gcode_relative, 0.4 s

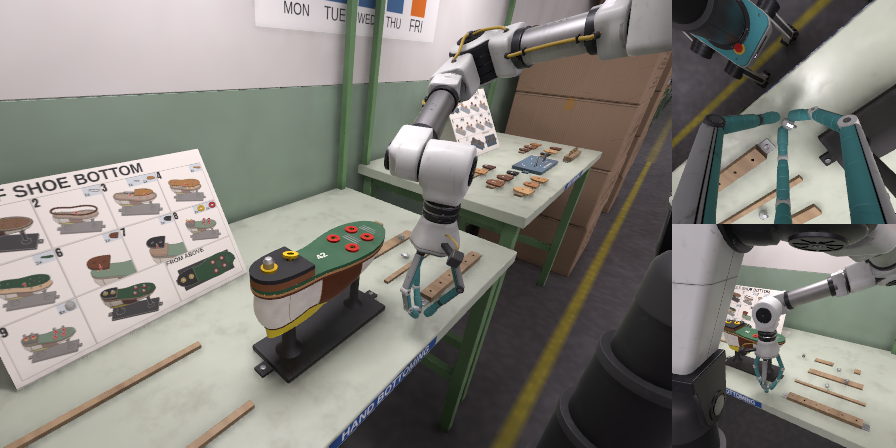R 321 -64 32, 0 0 -100, 100 8 0, 14, tips 0 -13 198, 13 6 198, -12 5 198. Base. Camera 242 495 482, 39 -80 -45, -89 -46 5

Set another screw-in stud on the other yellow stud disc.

G91 G1 X0.9 Y1.0 Z19.1 A1.1 B0.4 C-1.4 S0.3
